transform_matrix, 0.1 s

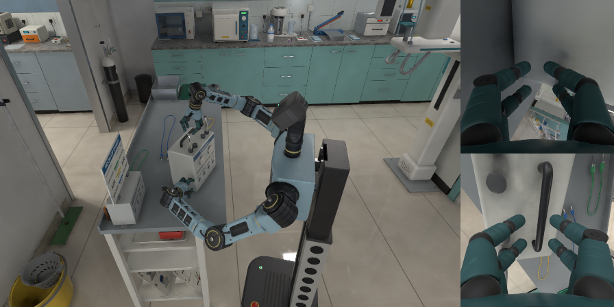R 569 -253 1156, 26 -1 -97, 96 -5 26, 30, tips 19 -22 131, 19 23 131, -19 23 131, -19 -23 131. L 543 -79 921, -5 -88 -47, -2 -47 88, 15, tips 19 16 131, 19 -16 131, -19 -16 131, -19 31 135. Base. Camera 88 916 1928, 18 -78 -60, -97 -22 -1
right matrix: 0.051 0.965 0.258 0.569 0.999 -0.049 -0.013 -0.253 0.000 0.259 -0.966 1.156; gripper: 0.030; thumb: 0.019 -0.022 0.131; index: 0.019 0.023 0.131; middle: -0.019 0.023 0.131; ring: -0.019 -0.023 0.131
left matrix: 0.999 -0.025 -0.046 0.543 -0.052 -0.471 -0.881 -0.079 0.000 0.882 -0.471 0.921; gripper: 0.015; thumb: 0.019 0.016 0.131; index: 0.019 -0.016 0.131; middle: -0.019 -0.016 0.131; ring: -0.019 0.031 0.135
base: 0.000 0.000 0.000

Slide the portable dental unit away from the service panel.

right matrix: 0.051 0.965 0.258 0.568 0.999 -0.049 -0.014 -0.253 -0.001 0.259 -0.966 1.157; middle: -0.019 0.024 0.131
left matrix: 0.999 -0.023 -0.044 0.543 -0.050 -0.470 -0.881 -0.080 -0.001 0.882 -0.471 0.922; ring: -0.019 0.028 0.134
